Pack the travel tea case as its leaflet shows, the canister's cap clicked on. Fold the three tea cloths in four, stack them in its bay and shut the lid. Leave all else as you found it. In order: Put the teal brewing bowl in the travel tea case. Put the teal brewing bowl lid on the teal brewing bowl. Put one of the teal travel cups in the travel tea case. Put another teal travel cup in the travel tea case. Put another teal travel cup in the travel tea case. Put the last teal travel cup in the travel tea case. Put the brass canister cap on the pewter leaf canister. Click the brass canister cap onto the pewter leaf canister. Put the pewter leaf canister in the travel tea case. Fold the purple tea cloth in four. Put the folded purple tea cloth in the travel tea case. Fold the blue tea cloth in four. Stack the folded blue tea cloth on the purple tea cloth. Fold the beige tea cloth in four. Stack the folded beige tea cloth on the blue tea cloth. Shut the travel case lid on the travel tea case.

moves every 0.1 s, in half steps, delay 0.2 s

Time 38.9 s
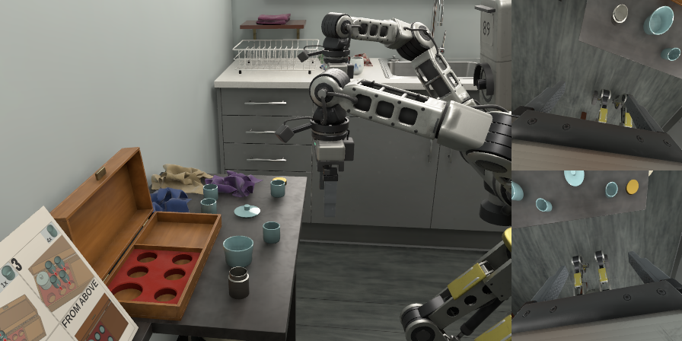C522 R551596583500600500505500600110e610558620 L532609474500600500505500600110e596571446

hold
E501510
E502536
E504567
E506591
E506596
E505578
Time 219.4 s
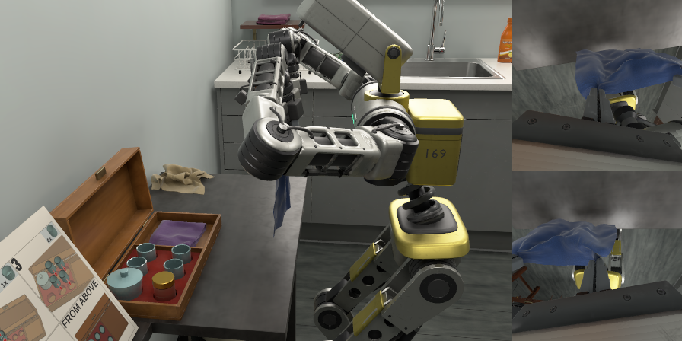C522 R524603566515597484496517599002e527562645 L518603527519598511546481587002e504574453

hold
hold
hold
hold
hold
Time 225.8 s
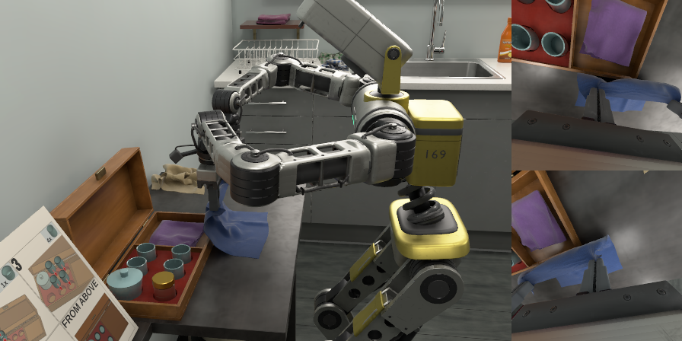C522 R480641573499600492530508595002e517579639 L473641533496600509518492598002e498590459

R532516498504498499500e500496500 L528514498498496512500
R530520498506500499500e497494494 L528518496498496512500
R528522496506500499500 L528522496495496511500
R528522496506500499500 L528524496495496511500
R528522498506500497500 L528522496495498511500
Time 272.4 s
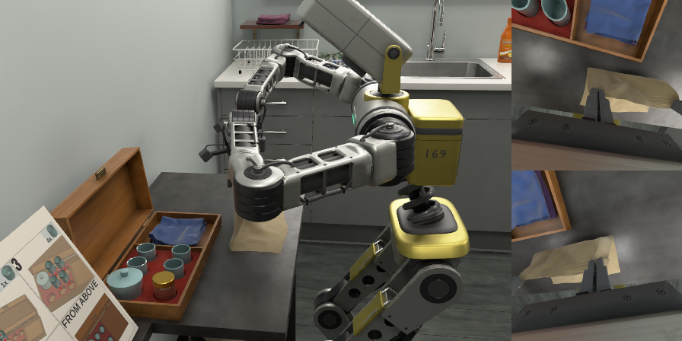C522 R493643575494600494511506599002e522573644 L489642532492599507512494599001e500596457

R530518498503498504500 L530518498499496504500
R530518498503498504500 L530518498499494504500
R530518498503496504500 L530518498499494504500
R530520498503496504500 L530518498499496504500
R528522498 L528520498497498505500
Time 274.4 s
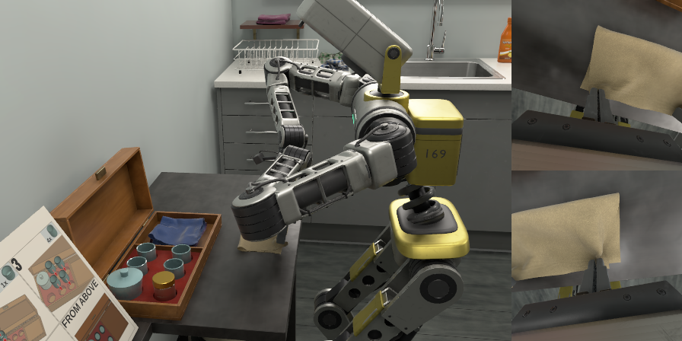C522 R516665573490599501506500600002e517582639 L512664531483599501506500600001e499609462

hold
R500504502 L500504500
R500510502 L500510500
R500516500 L500516500
R500516500 L500516500
R500510500 L500510500
L500504500
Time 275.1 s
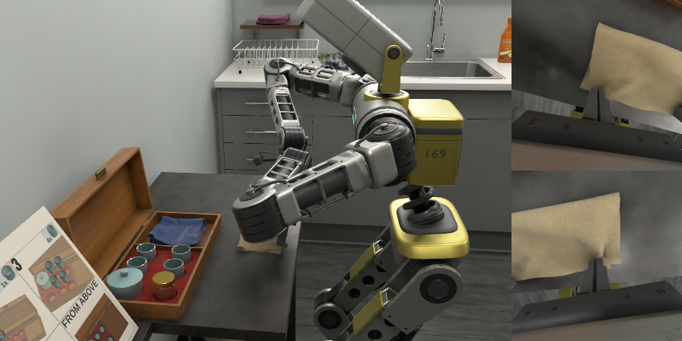C522 R516667574490599501506500600002e516583639 L512666531483599501506500600001e500610462

R500504502500500500510 L498502498500500500512
R501504506 L499502492
R499504510500500500509 L499502490500500500515
R500504512 L499500492
R501504510500500500506 L499500494500500500503
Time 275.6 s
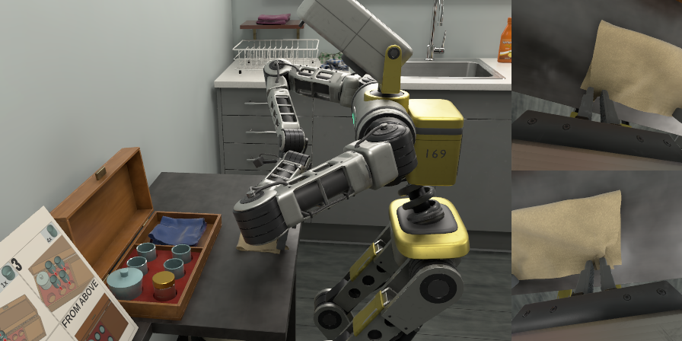C522 R516668574489599500506500600012e517584640 L512667530483599501506500600013e500611461

R501504510 L499500494
hold
hold
R501500504 L500496500
R501490504 L500488500
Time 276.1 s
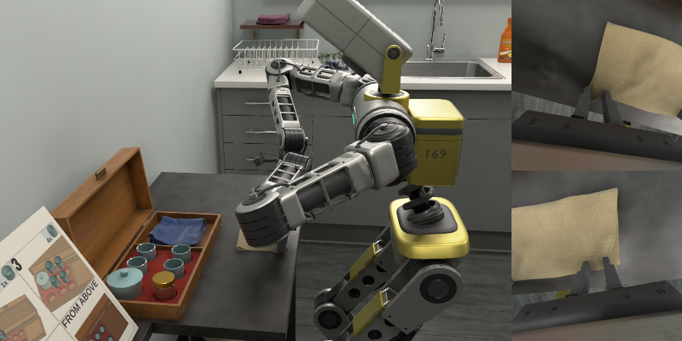C522 R516668576489599500506501600024e518584642 L512667528483599501506500600022e501610459

R500480502 L500476500
R500468500 L500468500
R500470500 L500472500
L500486500
L500496500
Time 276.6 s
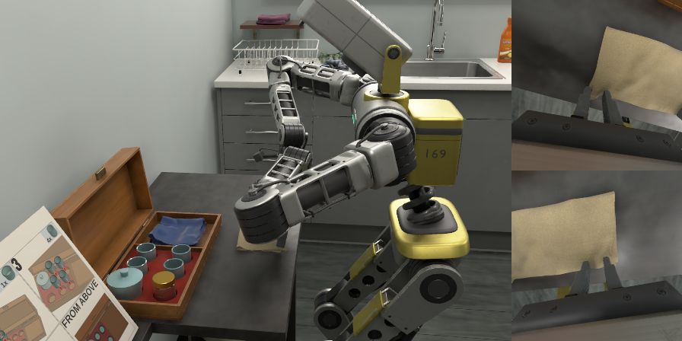C522 R516663576489599500506500600025e519580643 L512662528483599501506500600022e500607459

R500500500
hold
L498498498500502500500
R498498498500500498500 L495494491500506500500
R495494495501500494507 L489488481500512500500
R493488491501500490500 L481478468500520498500
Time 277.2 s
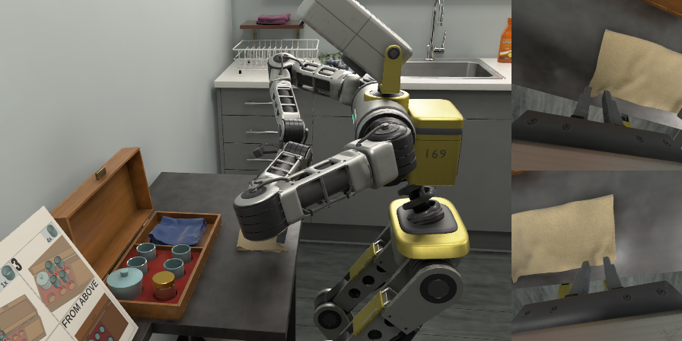C522 R516662576490599500506500600025e519580643 L512661528483599501508500600022e501606458

R488486484498500488507 L476472457499528496503
R480488474498500488500 L473468453499532496500
R475494465499500492506 L469466450500534498503
R468498458499500496500e476498457 L463466449500532498500
R465500454500500498507 L454468446500532500500
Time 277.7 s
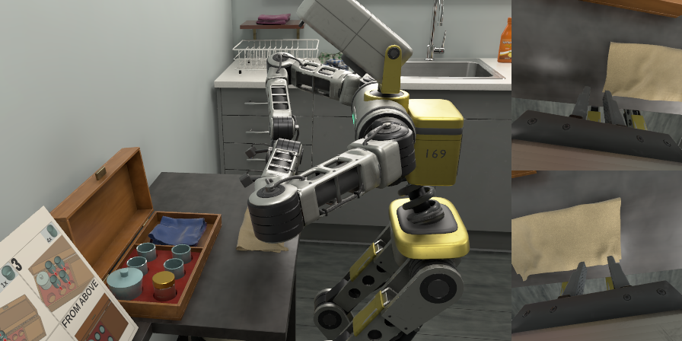C522 R513659573498600500506500600039e518579641 L507655519485599504527500596025e508600445

R463502453 L446470445500532502500
R467506454 L442470444500532502500
R474512461 L440468444500532502500
R482516470 L442470445500530502500
R487520478 L444472447500528502500
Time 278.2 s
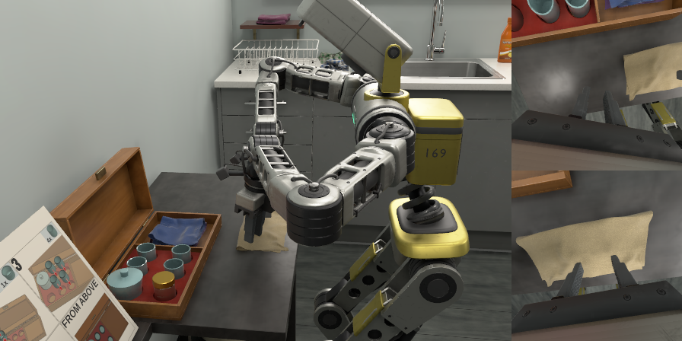C522 R504659561500600500506500600052e511580628 L494646505487599509554499584026e522594431

R492520485500500502503 L451476454500524502500
R497516490 L465482468500518502500
R497510494500500500500 L481490480500512502500
hold
L498498498
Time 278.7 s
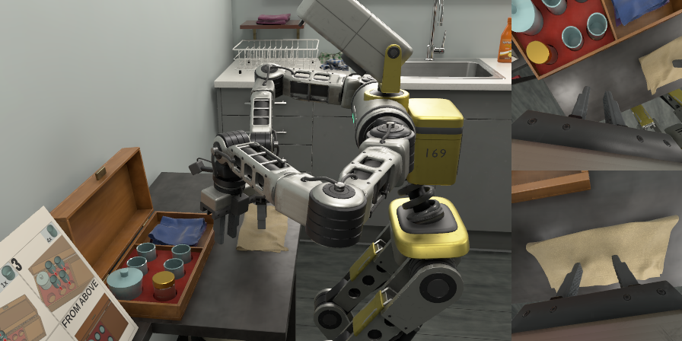C522 R501664555500600500506500600055e509584622 L480638491489598513573499568026e529592426

hold
hold
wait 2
R503502504500502500500
R503504506500504500500
R505506509500506500500
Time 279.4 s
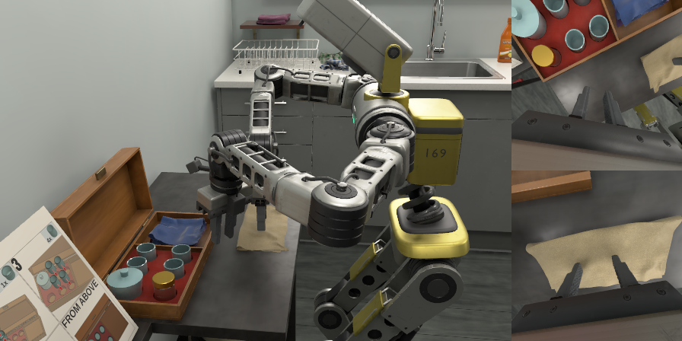C522 R501664555500600500507500600055e509584622 L479638491488598513574500567026e529592426

R508508511500508500500
R505510509500506500500
R503510504
R500510502
R500510500
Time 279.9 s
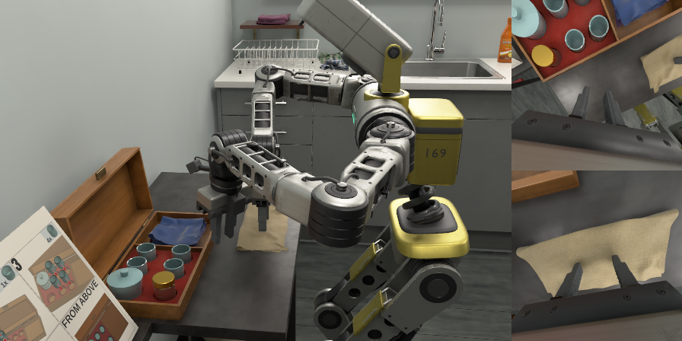C522 R502667557500600500512500599055e509585624 L479638491488598513574500567026e529592426

R500510500
R500506500500502500497
R500504500500502500509
R500506500500500500497
hold
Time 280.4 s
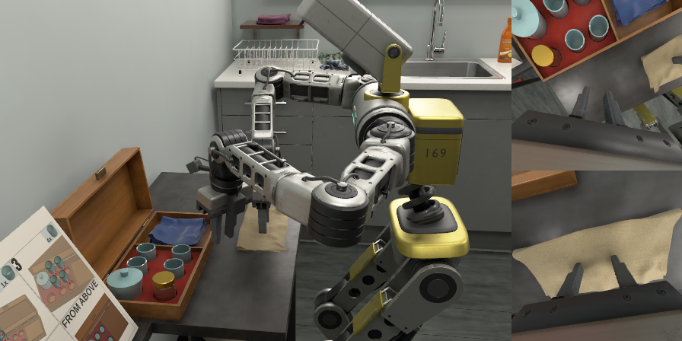C522 R502668557500600500512500599053e509586624 L479638491488598513574500567026e529592426

hold
hold
R502504502500500500494
hold
hold
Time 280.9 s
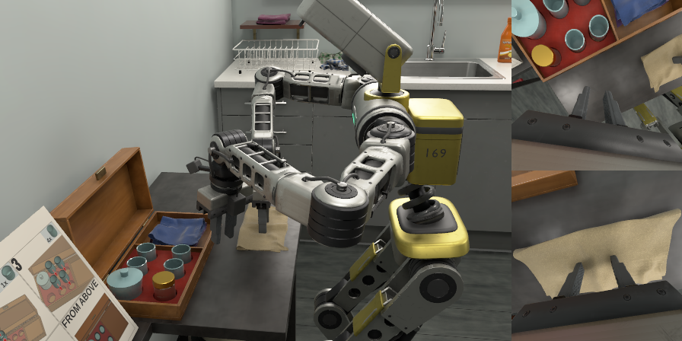C522 R502668557500600500512500599043e509586624 L479638491488598513574500567026e529592426

hold
R500506500500500498495
hold
hold
hold
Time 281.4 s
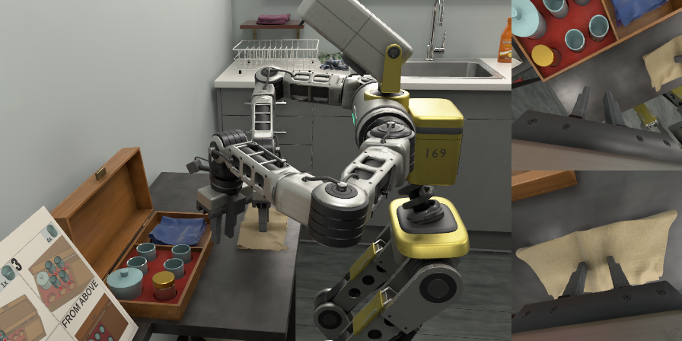C522 R502668557500600500512500599039e509586624 L479638491488598513574500567026e529592426

R500504500500500500495
hold
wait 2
R500506500500500500495
hold
hold
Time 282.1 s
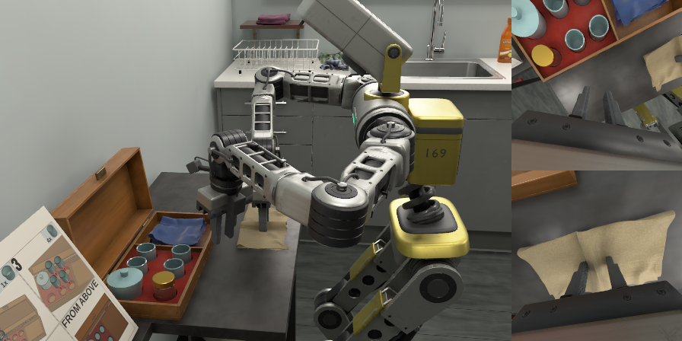C522 R502668557500600500512500599029e509586624 L479638491488598513574500567026e529592426

hold
R500504502500498500494
hold
R500506500500500500500
hold
R500504500500500500495
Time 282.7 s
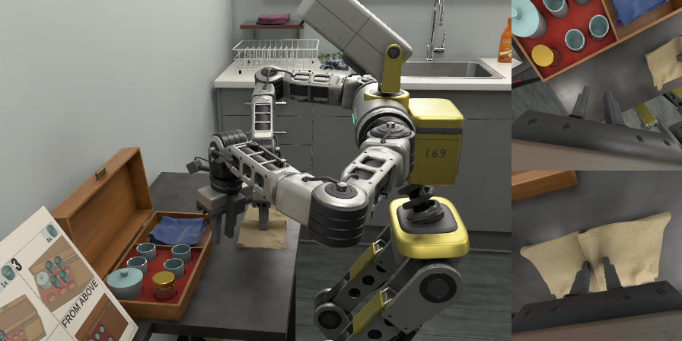C522 R502668557500600500512500599024e509586624 L479638491488598513574500567026e529592426

hold
hold
hold
R500506502500500500494
hold
hold
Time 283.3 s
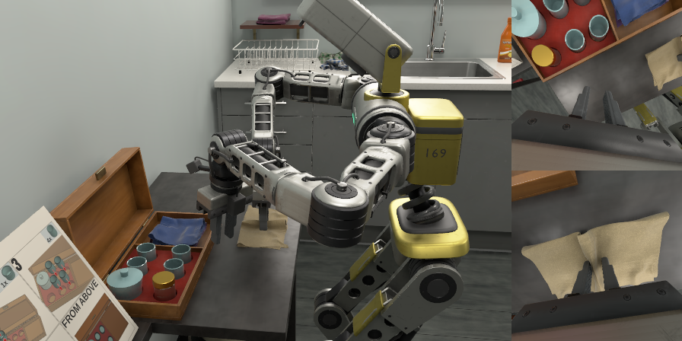C522 R502668557500600500512500599014e509586624 L479638491488598513574500567026e529592426

hold
R500506502500500500495
hold
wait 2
R500506502502500498497
hold
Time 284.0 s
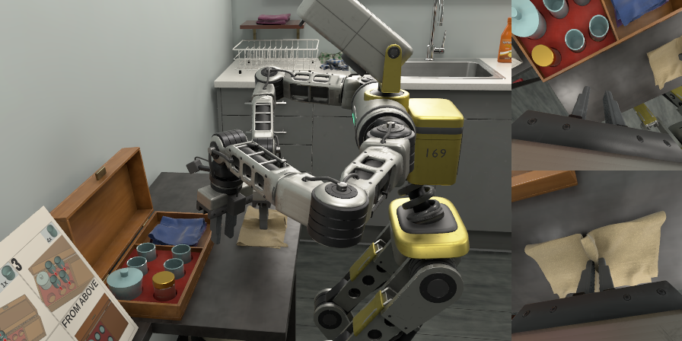C522 R502668557499600499512501599009e509586624 L479638491488598513574500567026e529592426

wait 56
R500500500
R500496500
R500486500
R500474500
R500468500
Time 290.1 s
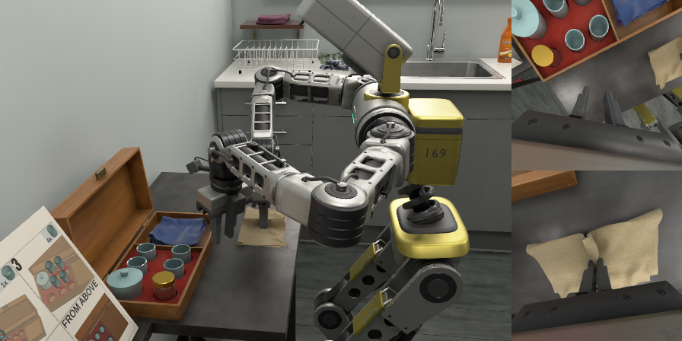C522 R502668557500600500512500599004e509586624 L479638491488598513574500567026e529592426

R500468500
R500466500
R498464500
R496464501
R496464499e504476501
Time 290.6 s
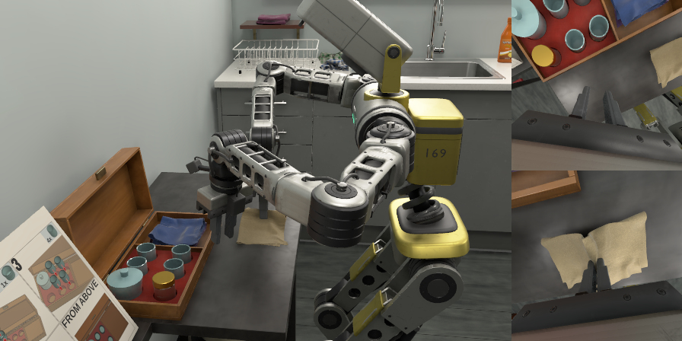C522 R502658557500600500512500599004e510581625 L479638491488598513574500567026e529592426

R496460499e506472501
R494460499 Le498494502
R494460499
R494460499
R494462501
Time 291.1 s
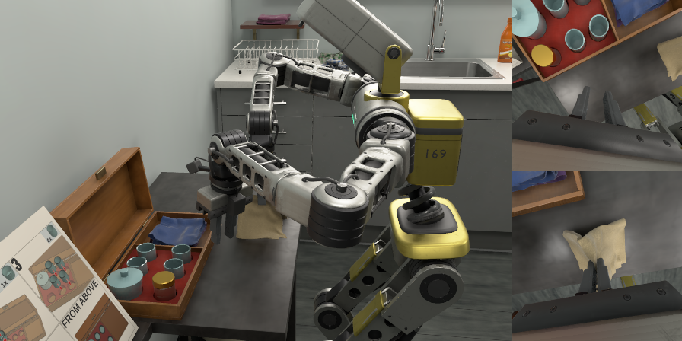C522 R501649557500600500512500599004e512575626 L479638491488598513574500567026e529592426

R494462499
R494462499
R496462499
R496464501
R496466499
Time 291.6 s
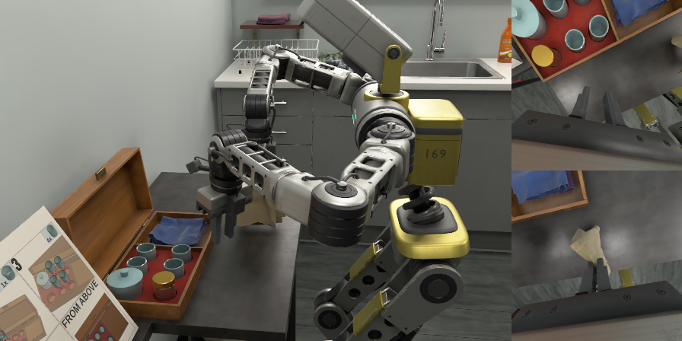C522 R500638556500600500512500599004e513571626 L479638491488598513574500567026e529591426

R496476499
R498484498
R498492500
hold
hold
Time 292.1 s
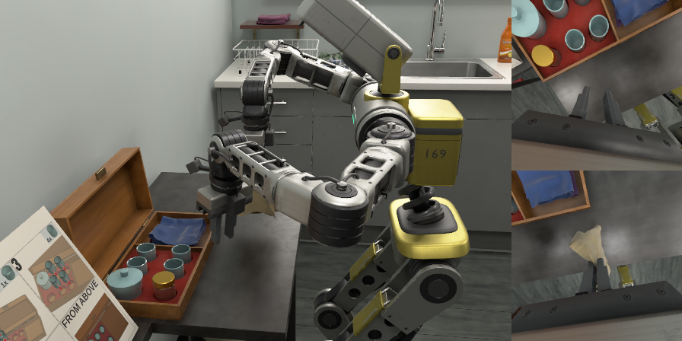C522 R499630556500600500512500599004e514567626 L479638491488598513574500567026e529591426

hold
hold
hold
R502502500
hold
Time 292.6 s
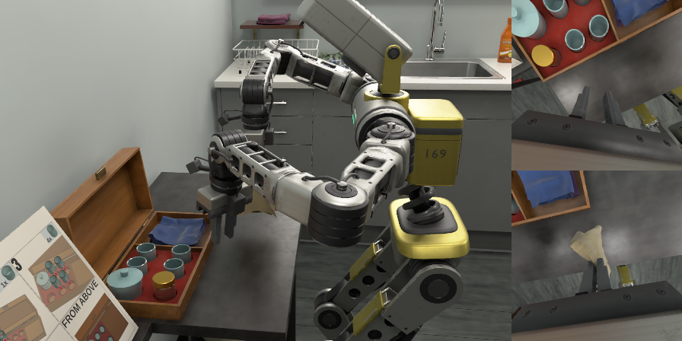C522 R498630556500600500512500599004e514567626 L479638491488598513574500567026e529591426

hold
hold
hold
hold
hold
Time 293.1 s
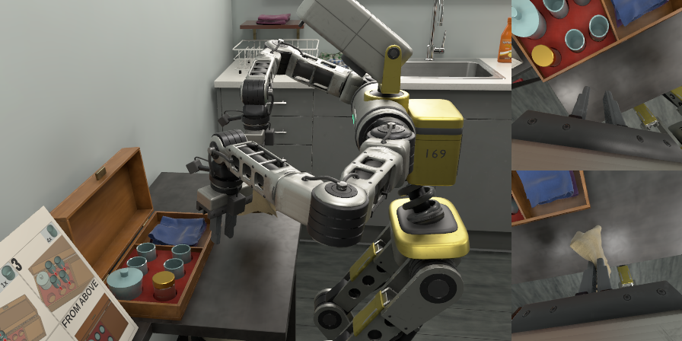C522 R499630556500600500512500599004e514567626 L479638491488598513574500567026e529591426

hold
hold
hold
hold
R494498497
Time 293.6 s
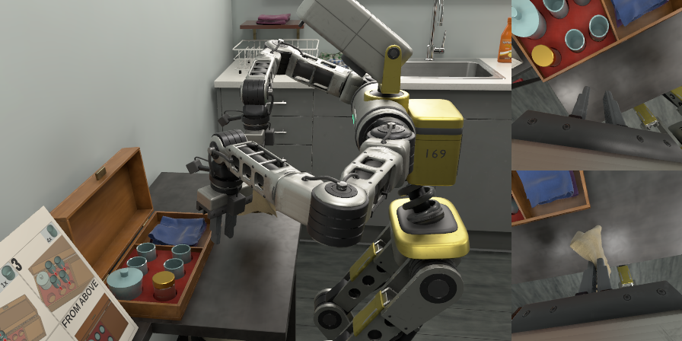C522 R499630556500600500512500599004e514567626 L479638491488598513574500567026e529591426

R487496492
R476494485
R465494479
R456492476500502502500
R454490474
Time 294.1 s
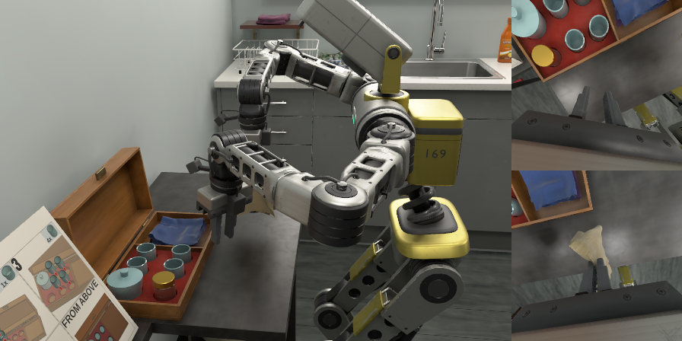C522 R496630555500600500512500599004e513568624 L479638491488598513574500567026e529591426

R454490474498502500500
R454494474496500501500
R452496474492500501500e492506473
R452498474490500501500e495506480
R450498477488500504500
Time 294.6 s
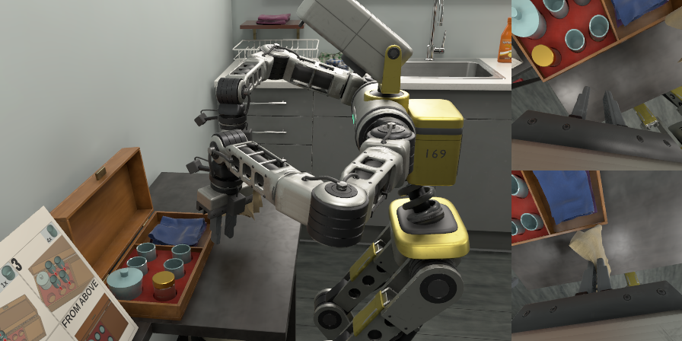C522 R483627548500600499513501599004e510569615 L479638491488598513574500567026e529591426

R450500477488500504500
R450500475486500502500
R450500473486500502500
R450498475486500504500
R450500477486500504500
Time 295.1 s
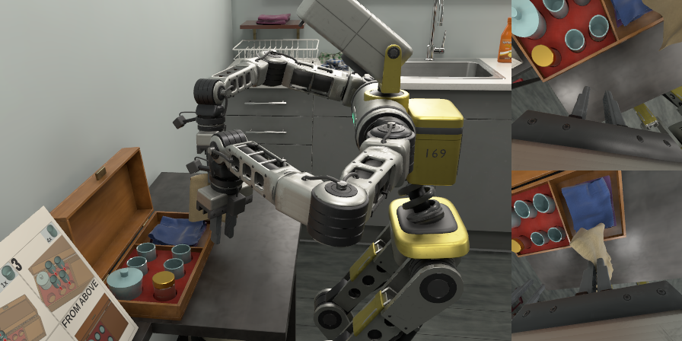C522 R470627541499599488513512598004e508573609 L479638491488598513574500567026e529591426

R450500475488500502500
R450498473488500502500
R450498473486500502500
R450502475486500504500
R456504474486500504500
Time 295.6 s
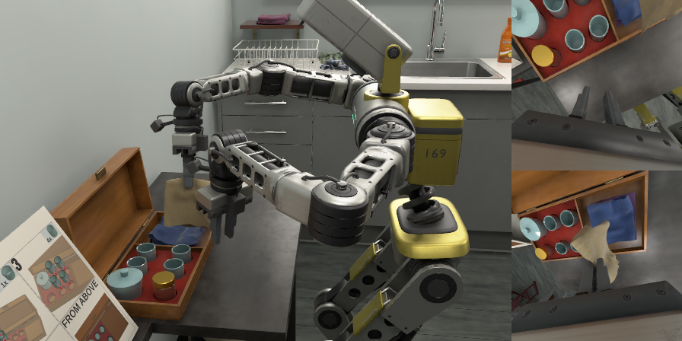C522 R455627533497597475513525596004e507579597 L479638491488598513574500567026e529591426

R464508473486502502500
R472514474488502502500
R479518477490500503500
R486520484492500503500
R491522491
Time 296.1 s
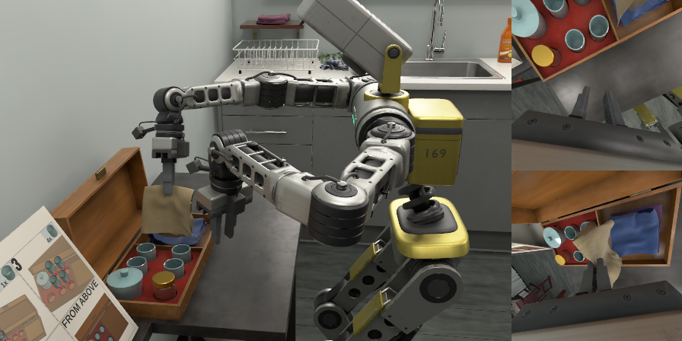C522 R446629527496593465513536593004e508583586 L479638491488598513574500567026e529591426

R495524495
R498522498
R500518500
R500512502
hold
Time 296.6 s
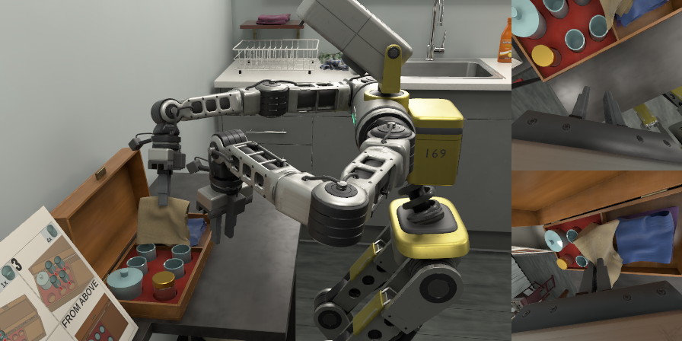C522 R443635524495592461513539591004e509587582 L479638491488598513574500567026e529591426

hold
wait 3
R500498500
hold
hold
hold
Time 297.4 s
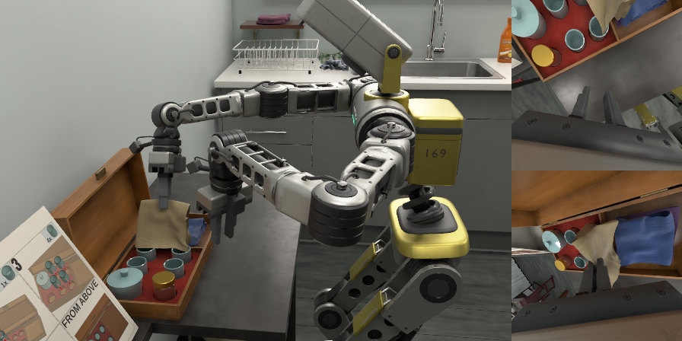C522 R443636524494592462513539591004e508588582 L479638491488598513574500567026e529591426

R500502502
R501504508
R500508514
R502510518
R503514522
R504514526
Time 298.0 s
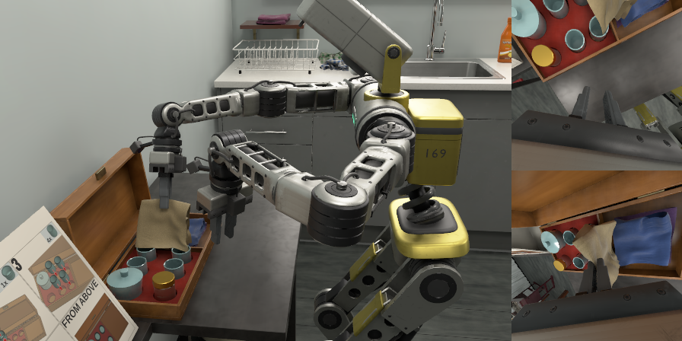C522 R444637526494592462513539591004e508588585 L479638491488598513574500567026e529591426

R504514526
R506514525
R506516525
R504516526498500500500
R504518526
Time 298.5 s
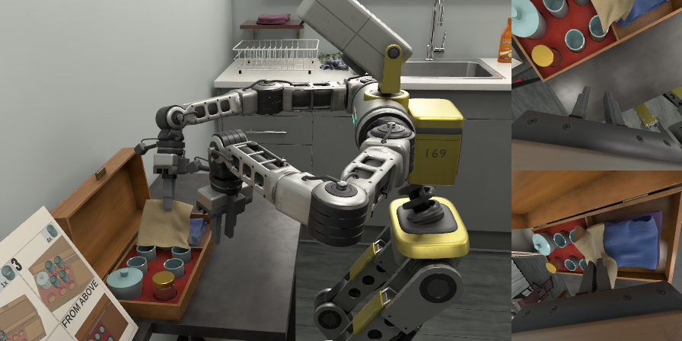C522 R445641533494592462513539591004e506590598 L479638491488598513574500567026e529591426

R504520526498500498500
R503520524496500499500
R503518524496500501500
R503518524
R503522524498500500500
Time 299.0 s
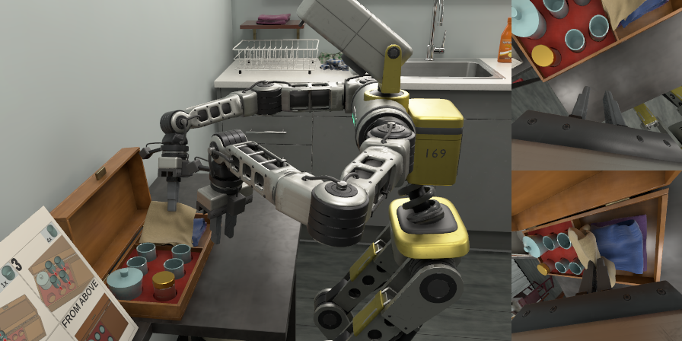C522 R446646539495591459513541590004e506593605 L479638491488598513574500567026e529591426

R503522524496500501500
R503520524494500501500
R503520522494500501500
R503522520496500501500
R502516516496500501500
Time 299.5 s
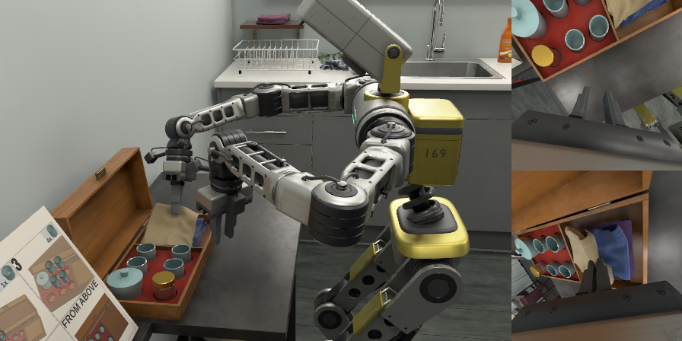C522 R446651546494590456513544589004e507596613 L479638491488598513574500567026e529591426

R502512512
R501506508
hold
hold
hold
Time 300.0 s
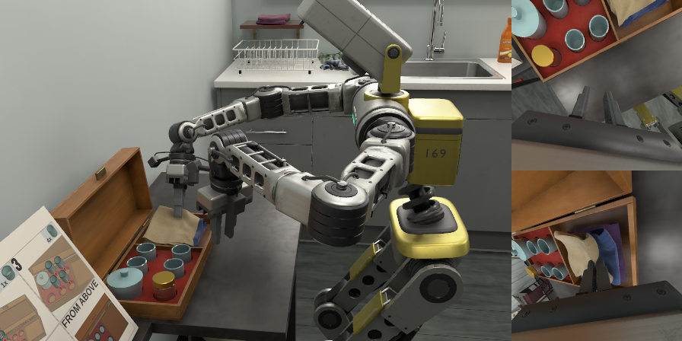C522 R447655550494588454513547588004e508599618 L479638491488598513574500567026e529591426

R500500502498500500500
R501502504496500501500
R503504510494500501500
R504504512494500501500
R504504514492500501500
R504504512
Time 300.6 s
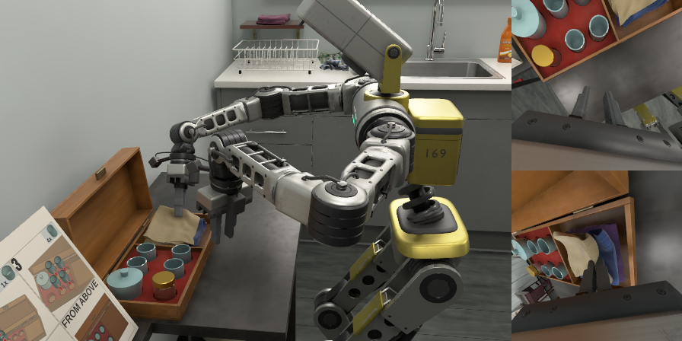C522 R447655551493587452512549586004e509600620 L479638491488598513574500567026e529591426

R503508510496500501500
R503510504
R500512502
R500508502
hold
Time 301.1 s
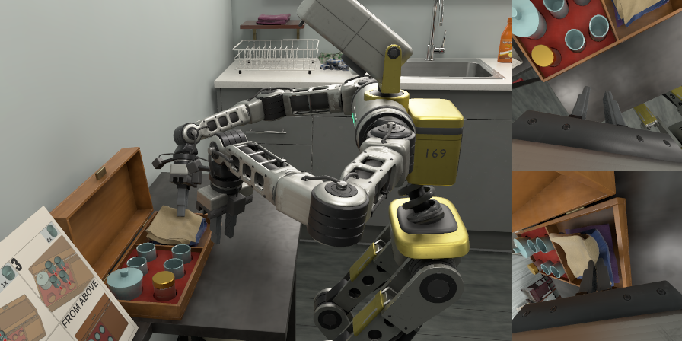C522 R448657553493585448512553584004e510602624 L479638491488598513574500567026e529591426

R502502500
hold
R500500500
hold
hold
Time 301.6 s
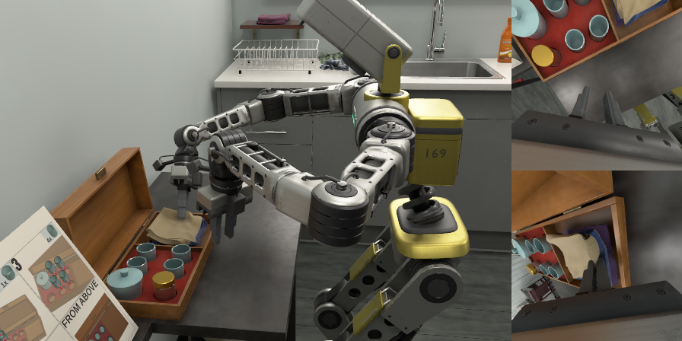C522 R448658553493585448512553584004e510603624 L479638491488598513574500567026e529591426

R501500504500500500511
R501500508500500500522
R501498510
R502494512500498500526
R502488516
R503482522
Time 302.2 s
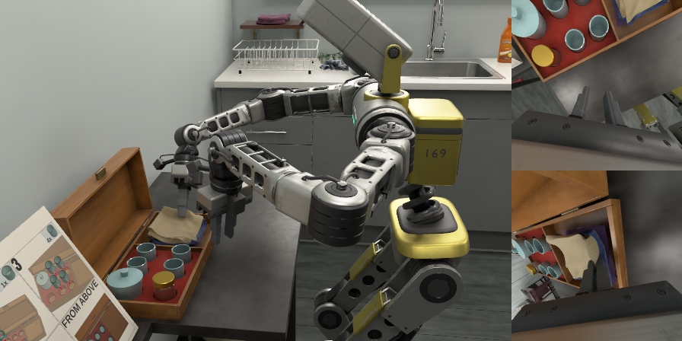C522 R448658555493585448512553584018e511603625 L479638491488598513574500567026e529591426

R504476526
R504470530500500500496e508480525
R505464534e510478529
R505462538500500500494e512480531
R506464542e515480532
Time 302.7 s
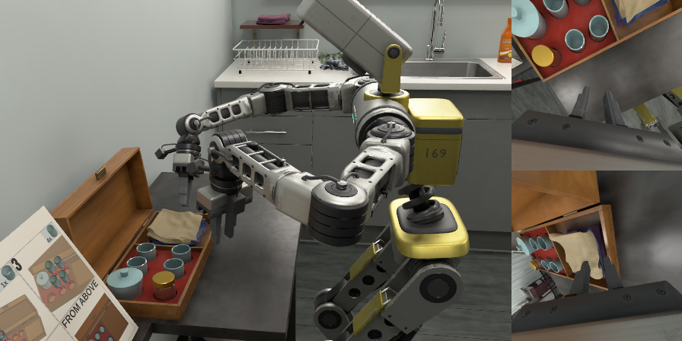C522 R450651563493585448511553584025e513598632 L479638491488598513574500567026e529591426

R506468544500500500496 L500500500
R505478536
R504486526
R502496514
R501500504
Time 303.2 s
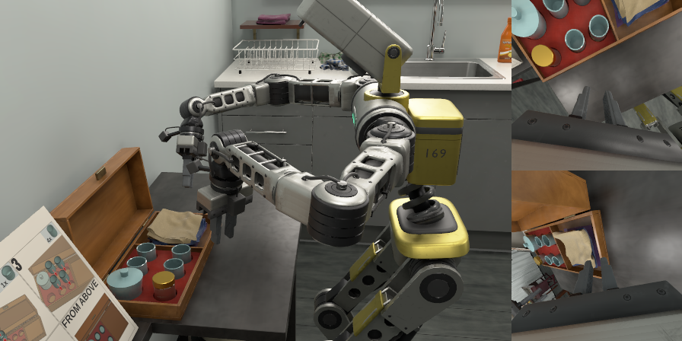C522 R451644572493585448511553584015e516595639 L479638491488598513574500567026e529591426

hold
hold
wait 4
R507498505502500500500 L493494505500496502503
R518494514504500499507 L482484513503492504508
R534486526510500501500 L467470523505484505500
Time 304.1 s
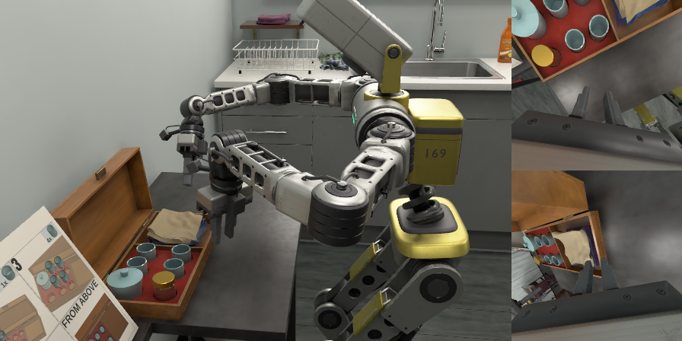C522 R452643574493585448511552585015e517595640 L479638491488598513573500568029e529591427

R547480536516502500506 L454458533505476507505
R556476543518502499500 L445450538507470509500
R561474544518500499506 L441448541508470511505
R563472546520500499500 L441448539508470511500e459474536
R563472548522500499506e539464537 L438446537508470511504e459474538
